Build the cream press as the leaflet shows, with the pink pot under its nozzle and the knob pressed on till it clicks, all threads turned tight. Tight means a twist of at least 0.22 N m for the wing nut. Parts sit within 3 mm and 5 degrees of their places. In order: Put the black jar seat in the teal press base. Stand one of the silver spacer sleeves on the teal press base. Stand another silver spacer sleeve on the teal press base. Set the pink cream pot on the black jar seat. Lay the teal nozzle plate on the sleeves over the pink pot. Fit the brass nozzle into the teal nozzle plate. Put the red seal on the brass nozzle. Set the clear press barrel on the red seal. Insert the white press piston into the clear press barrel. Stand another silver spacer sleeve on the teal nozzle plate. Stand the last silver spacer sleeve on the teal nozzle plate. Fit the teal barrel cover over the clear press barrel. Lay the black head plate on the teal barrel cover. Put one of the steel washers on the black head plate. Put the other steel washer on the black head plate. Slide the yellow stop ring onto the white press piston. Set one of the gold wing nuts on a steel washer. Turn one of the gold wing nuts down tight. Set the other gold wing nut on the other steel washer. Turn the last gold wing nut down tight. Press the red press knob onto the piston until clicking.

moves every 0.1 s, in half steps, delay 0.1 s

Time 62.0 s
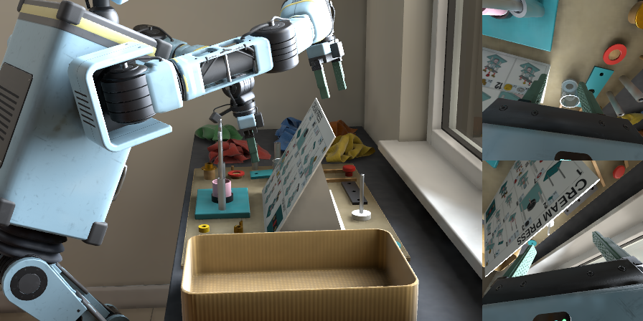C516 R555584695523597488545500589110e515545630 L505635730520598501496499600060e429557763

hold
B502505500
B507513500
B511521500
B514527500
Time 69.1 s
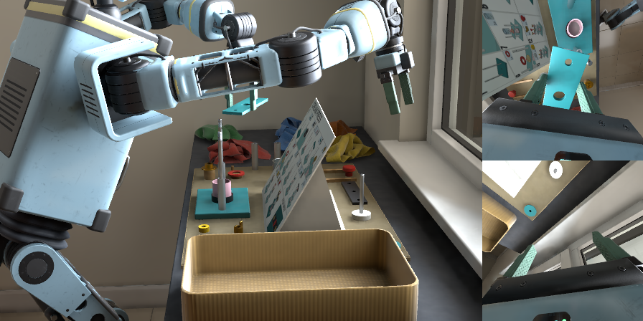C516 R589585653523596487545501590110e525548604 L495596711502600501406501533057e439531763

L455500405499458501500e516472456
L456502409499460501500e518474452
L463506422497464500500e515480458
L471512439497472500500
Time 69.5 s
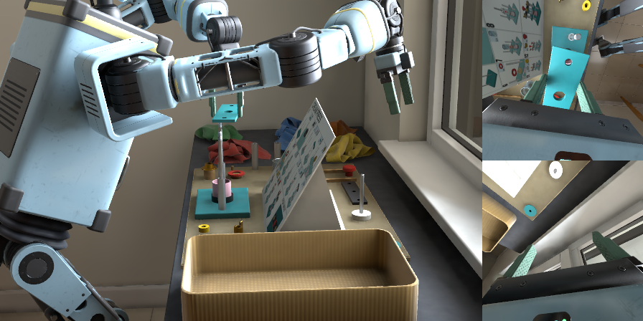C516 R589585653523596487545501590110e525548605 L486597692501600500400501504057e442526754

L481514463500484500500
L490512481500494500500
hold
hold
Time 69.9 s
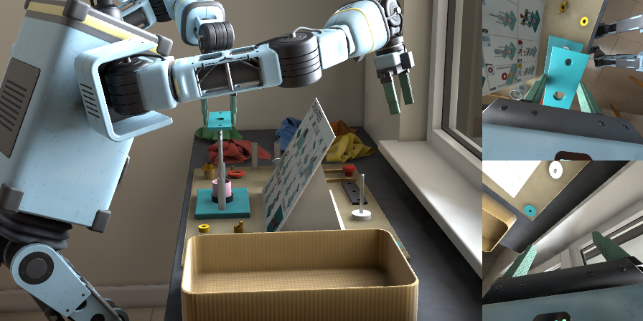C516 R589585653523596487545501590110e525548605 L483599686501600499400501497057e444526751

hold
L500504500
L500506500501500501500
L499510501
